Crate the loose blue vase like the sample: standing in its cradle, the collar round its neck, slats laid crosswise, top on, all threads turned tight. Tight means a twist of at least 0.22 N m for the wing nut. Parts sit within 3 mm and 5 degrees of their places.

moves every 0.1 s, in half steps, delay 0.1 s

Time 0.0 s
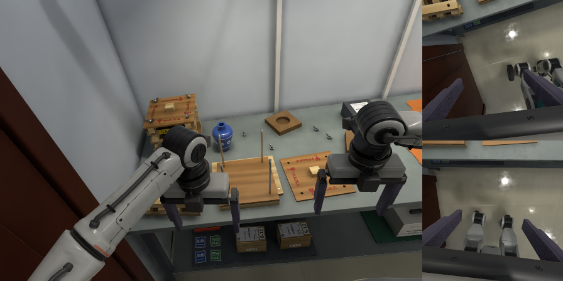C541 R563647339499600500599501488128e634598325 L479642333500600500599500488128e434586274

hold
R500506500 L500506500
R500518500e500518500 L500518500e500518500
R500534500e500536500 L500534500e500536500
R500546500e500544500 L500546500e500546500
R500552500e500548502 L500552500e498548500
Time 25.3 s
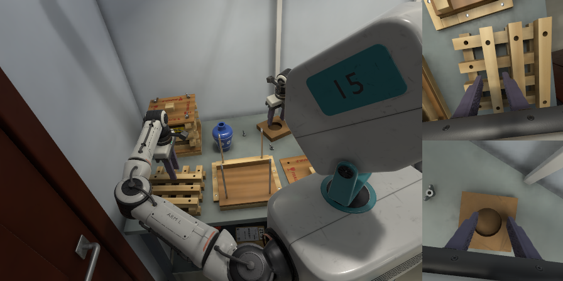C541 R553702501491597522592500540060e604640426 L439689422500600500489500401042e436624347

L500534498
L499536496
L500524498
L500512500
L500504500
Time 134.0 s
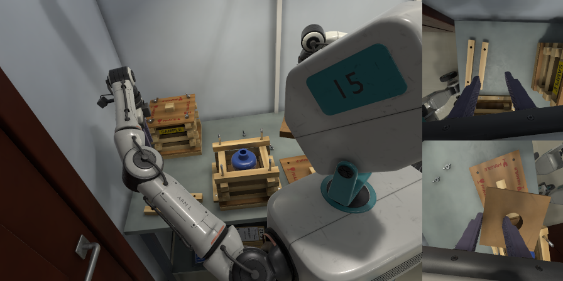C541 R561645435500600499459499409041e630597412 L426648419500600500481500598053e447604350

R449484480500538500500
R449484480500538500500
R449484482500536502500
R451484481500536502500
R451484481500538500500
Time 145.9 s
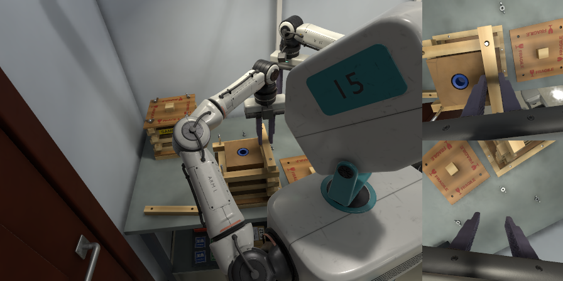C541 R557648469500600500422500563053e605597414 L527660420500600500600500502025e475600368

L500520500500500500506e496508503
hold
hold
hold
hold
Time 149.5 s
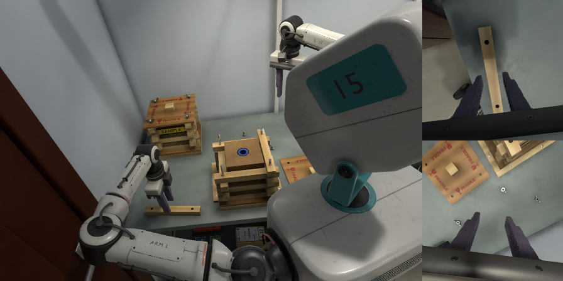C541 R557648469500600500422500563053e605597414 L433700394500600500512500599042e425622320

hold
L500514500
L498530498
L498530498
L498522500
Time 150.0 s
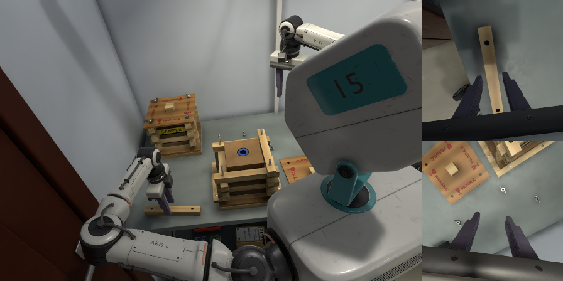C541 R557648470500600500422500563053e605597414 L433704394500600500511500599042e425623320

L500512500
hold
hold
L500500500500498500460
L500500500500498500460
L500500500500500500460
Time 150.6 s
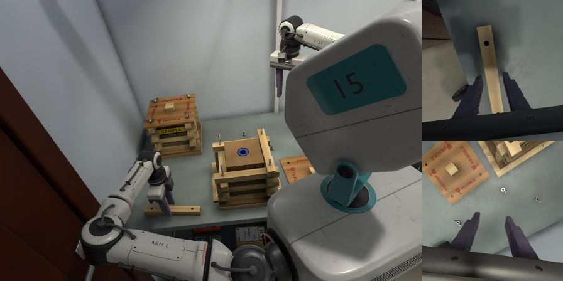C541 R557648469500600500422500563053e605597414 L433707394500600500511500599042e425624320

hold
hold
L500500500500500500475
hold
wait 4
L502470500500502500500
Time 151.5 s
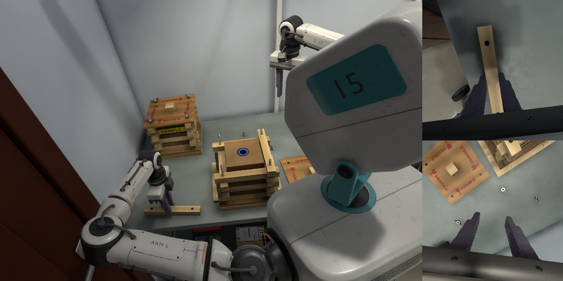C541 R557648469500600500422500563053e605597414 L433707394500600500511500599025e425624320

L505438503500504500500
L518416511500516500500e509464504
L532408518500528500500
L539406521500532500500
L539408523500534498500
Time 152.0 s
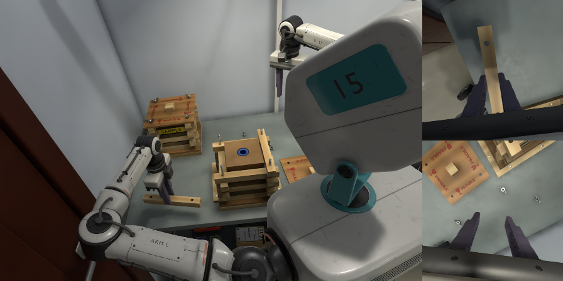C541 R557648469500600500422500563053e605597414 L437690396500600500523500597025e427617321

L539408523500534498500
L541408522500534500500e524458530
L541416522500536500500e527458531
L541428522500536500500
L539448523500534500500
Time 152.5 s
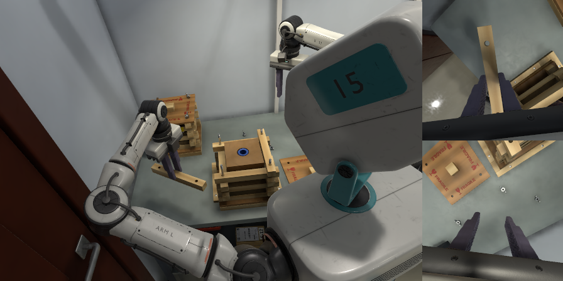C541 R557648469500600500422500563053e605597414 L448664402500600500554500584025e432607329

L539464523500534500500
L541478522500536500500
L541486522500536500500
L541488522500536500500
L541488522500534500500
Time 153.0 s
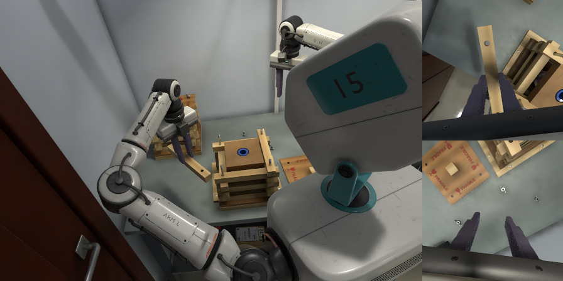C541 R557648470500600500422500563053e605597414 L459655408500600499579500561025e438603338

L541488522500534500500e524490526
L541488522502536500500e526488525
L541488522502536500500e524492528
L539488523500534498500e526494529
L539488523500534500500
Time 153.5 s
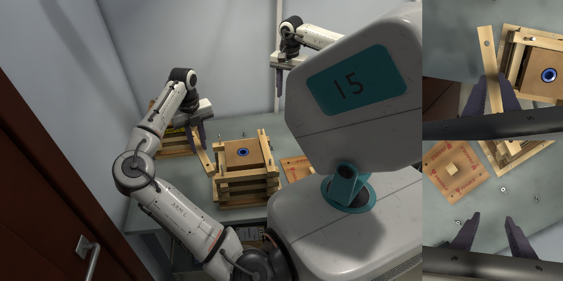C541 R557648469500600500422500563053e605597414 L471652414500600500595500531025e445601346

L539488523500534500500
L532490518500528500500
L523494512502520500500
L511496506502510500500
hold
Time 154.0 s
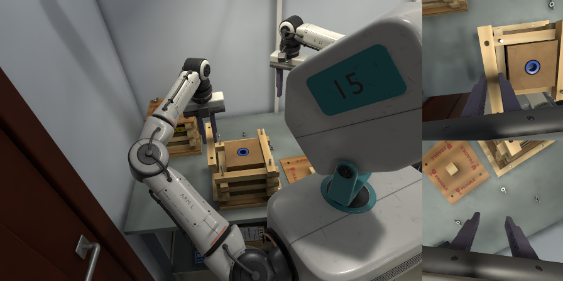C541 R557648470500600500422500563053e605597414 L480649419500600500600500503025e452600352

hold
L500500500
L502500500
L512502500
L524502499
L531504500
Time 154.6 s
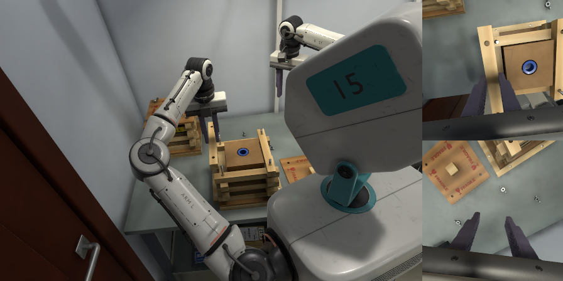C541 R557648469500600500422500563053e605597414 L483649419500600500600500502025e452600353

L529504500
L516508499
L504510499
L498512500
L498518500
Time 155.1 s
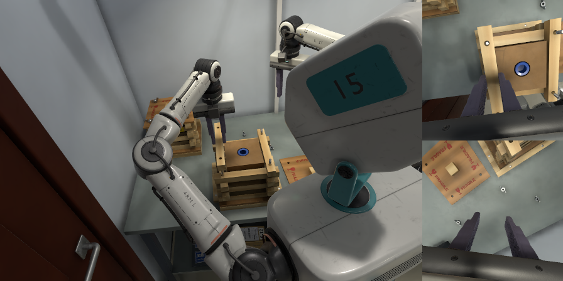C541 R557648469500600500422500563053e605597414 L487651419500600500600500502025e453600354

L500536500
L500550500498500500500e490514500
L500550500
L500538500500500500510
L500520500500500500506
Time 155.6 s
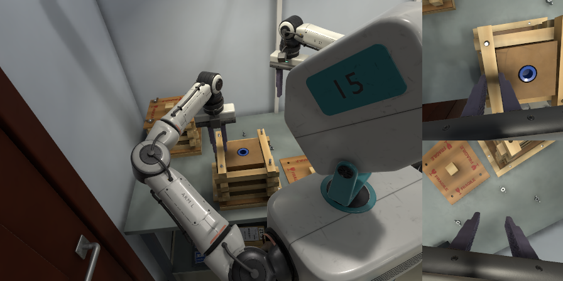C541 R557648470500600500422500563053e605597414 L487662419500600499600500502025e451604355

hold
hold
hold
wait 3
R508522480502492500507 L483480495504500501500
R518546458504482497500e571480490 L461462490508500500500
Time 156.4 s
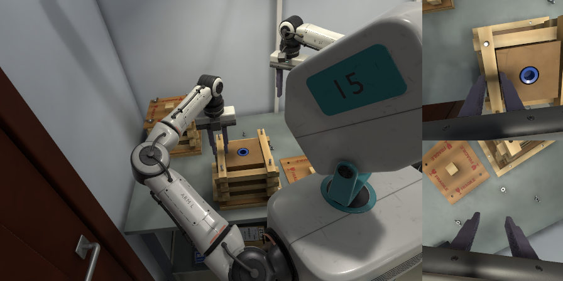C541 R557648469500600500422500563053e605597414 L487663419500600499600500502031e451605355

R527560441505474497500 L435462483514500499500
R527570433507470496500 L410474478518500500500
R528576429507470496500 L399480476520500500500e440510414
R530576429505468497500 L401480475520500500500e446516413
R530576429505468497500 L401478473521500502500e452522416
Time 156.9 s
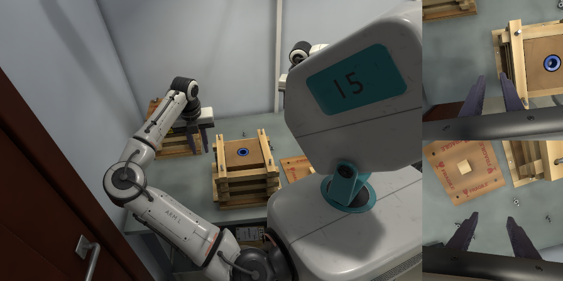C541 R563665454503600507409499542060e626594411 L468655415500599514600500502031e438605338

R528578427505468497500e553524497 L401478475521500502500e461526418
R528578427505468497500e552536504 L401478475520500500500e468528423
R528576429505468497500e546534503 L405480476520500500500
R527574431508470498500e537530501 L423482481516500501500
R527572431506470499500e536542505 L442488485511500502500
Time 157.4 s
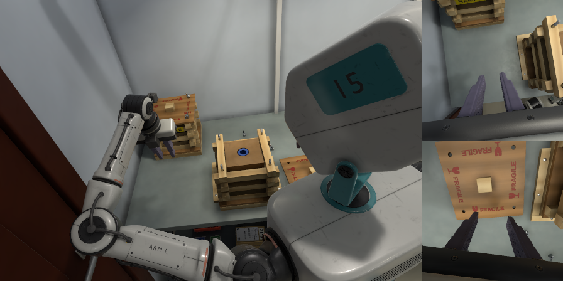C541 R571686434502599515401500513060e641600410 L441649408500594534600499501031e427612316

R521560445504474499500e528540507 L470492494
R516544460504482499500 L492498500502498502500
R508524478
R503506493500498500500 L500500500500500500500
hold
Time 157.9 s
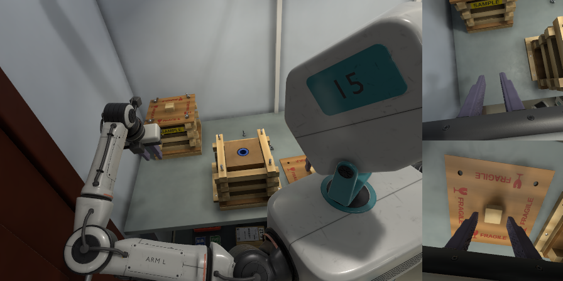C541 R576700421499598520400500493060e647608411 L433647406499592539600500502031e426615311

hold
R500500500
hold
R500510502
R499528504e499528515
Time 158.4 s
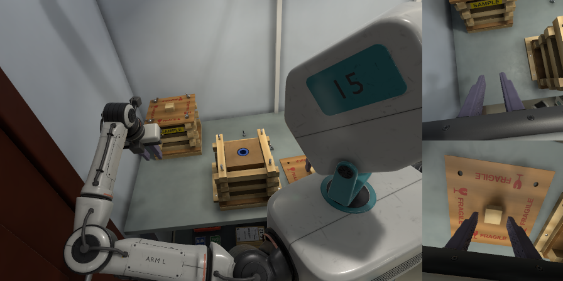C541 R576701421499598520400500493060e647608411 L433647406499592539600500502031e426615311

R497536505500498500500e497536517
R498532502
R498520500
hold
hold
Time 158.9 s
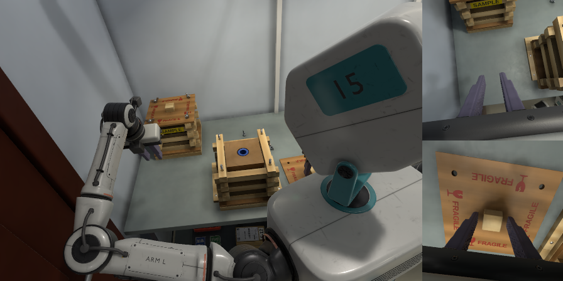C541 R576708422499598520400500492060e646614414 L433647406499592539600500502031e426615311

hold
R500500500500500500460
R500500500500500500460
R500500500500500500460
hold
R500500500500500500460
R500500500500500500462
hold
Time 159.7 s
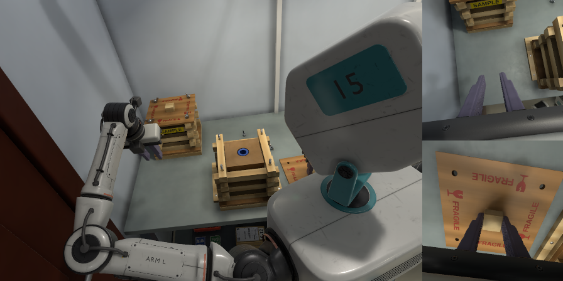C541 R576708422498598520400500492037e646614414 L433647406499592539600500502031e426615311

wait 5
R498472500
R494440499
R487416498
R484404499
R482400500e496454480
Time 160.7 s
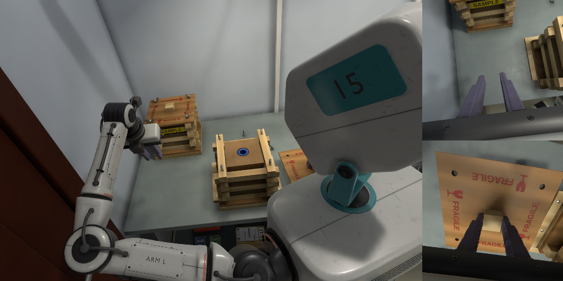C541 R574694422499598520400500492037e647610412 L433647406499592539600500502031e426615311

R482400500500502500500e492452479
R482400500
R481402498
R481402498
R480402500
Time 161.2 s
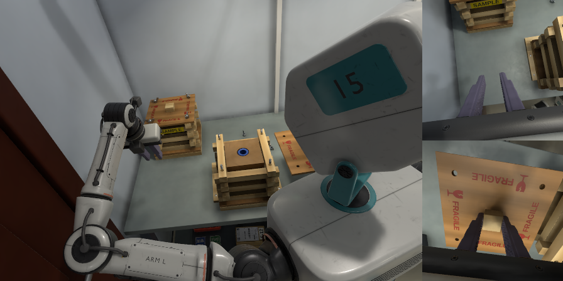C541 R569666421499598520400500493037e645598407 L433647406499592539600500502031e426615311

R463410499500502500500e463456487
R444426497e441454490
R423450495502502500500e422460498
R409474494502504500500e409470502
R401494494e403478503
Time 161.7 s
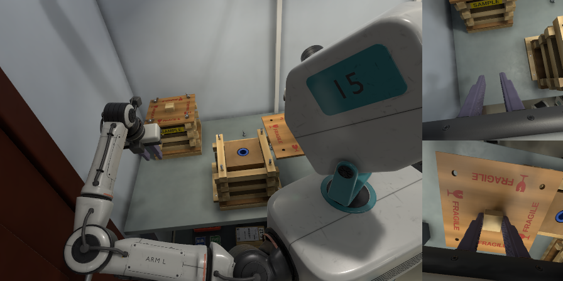C541 R557647421500598519400501494037e632587404 L433647406499592539600500502031e426615311

R400506492500504502500
R403512493
R407514494502504502500
R423512495
R446508497
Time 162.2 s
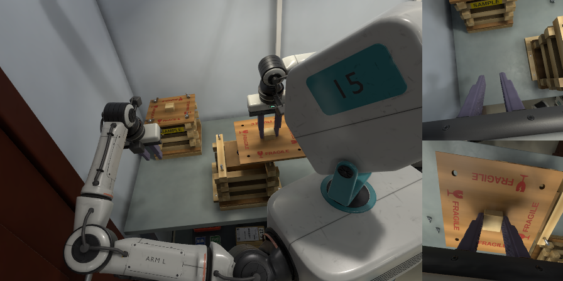C541 R527649418501598520400501498037e604584404 L433647406499592539600500502031e426615311

R473504499
hold
R500498500
hold
R496498499
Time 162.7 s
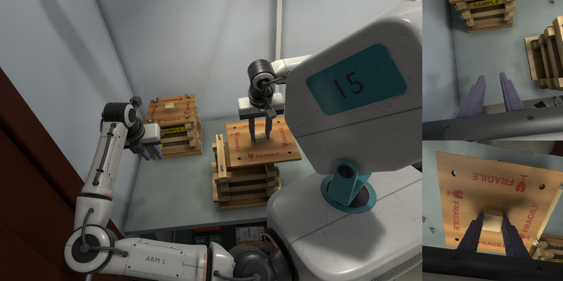C541 R522650418500598520400501498037e597585404 L433647406499592539600500502031e426615311

R471500500
R445502501
R431504500
R434506499
R461508500
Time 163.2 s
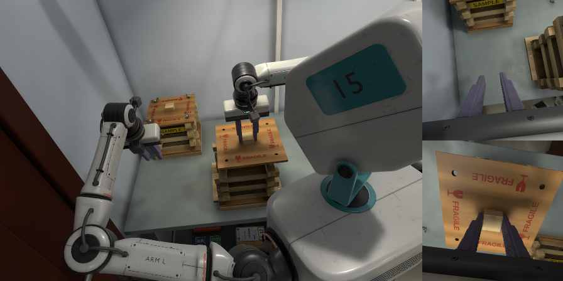C541 R510651418501598520400501498037e586588402 L433647406499592539600500502031e426615311

R488508502
R500512502
R502516500
hold
R500502500
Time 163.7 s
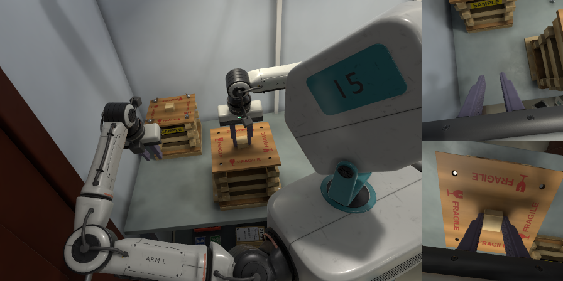C541 R507654418500598520400501498037e582590402 L433647406499592539600500502031e426615311

hold
hold
R500512500
R500524500
R502522500
R502516500500500500519
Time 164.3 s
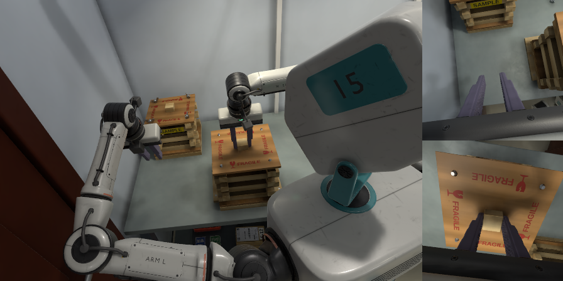C541 R507657418500598520400501498037e582591403 L433647406499592539600500502031e426615311

hold
R500502500
hold
hold
hold
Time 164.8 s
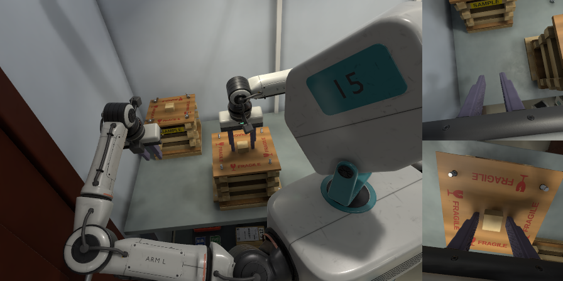C541 R507660418500598520400501498056e582591403 L433647406499592539600500502031e426615311

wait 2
R500468502500500500476
R504440507498498500500
R520438529496488501500
R539452553494480499500
R553474571491474498500
